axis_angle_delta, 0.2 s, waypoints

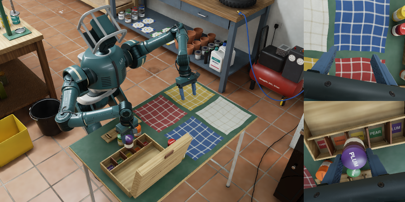R 483 -195 140, -1 1 -100, 1 -100 -1, 47. L 523 217 223, 34 -6 -94, -18 -98 0, 70. Base. Camera 1367 -840 1333, -56 51 -65, 68 73 0

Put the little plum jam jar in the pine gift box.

right position: 0.2 -7.4 0.1; rotation: -0.01 0.99 0.14 0.2; gripper: 3.7
left position: 0.0 0.0 0.0; rotation: -0.23 0.76 0.61 0.4
base: 0.0 0.0 0.0
